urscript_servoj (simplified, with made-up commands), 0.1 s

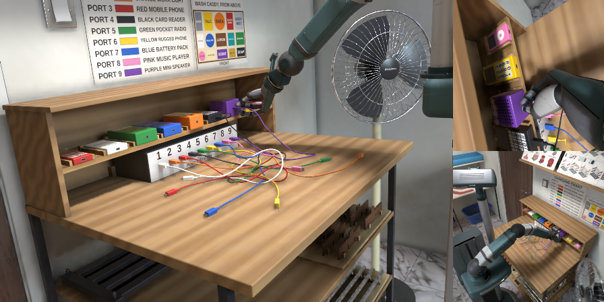R joints -88 60 72 1 143, 78 797 923, -33 93 -18, 48 -1 -88, 0, tips 12 40 123, 20 47 124, 6 57 126. Torso joints 645. Base. Camera -987 6 1117, 75 61 -25, 61 -79 -8
servoj([-1.5390, 1.0531, 1.2491, 0.0130, 2.5033])
rq_move(255)
set_thumb([0.012, 0.040, 0.123])
set_index([0.020, 0.047, 0.124])
set_middle([0.006, 0.057, 0.126])
set_torso([0.645])
set_base([0.000, 0.000, 0.0000])

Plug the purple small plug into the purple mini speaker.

servoj([-1.5439, 1.0504, 1.2604, 0.0014, 2.5021])
set_thumb([0.019, 0.067, 0.110])
set_index([0.019, 0.036, 0.119])
set_middle([0.005, 0.040, 0.117])
set_base([0.000, 0.000, 0.0001])
